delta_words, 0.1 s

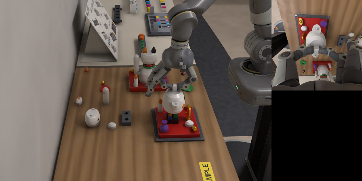R 142 732 1142, -5 100 0, -100 -5 -4, 9, tips 0 -19 157, 30 98 175, 0 14 159, -30 94 177. Base. Camera 904, 0 54 84, 100 0 0

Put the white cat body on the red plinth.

R right 0 tipaway 0 close 9t500516491i500497500m500474483r500501500
